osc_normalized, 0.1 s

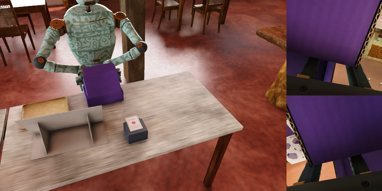R 516 -147 102, 99 -2 -11, 3 100 7, 42. L 511 80 103, 99 3 -13, -4 100 -6, 42. Base. Camera 1776 -197 1020, -72 28 -63, 35 94 1

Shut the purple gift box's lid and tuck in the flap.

[-0.053, 0.001, 0.009, 0.000, 0.000, 0.000, 0.23, -0.050, -0.004, 0.008, 0.000, 0.000, 0.000, 0.24, 0.000, 0.000, 0.000]
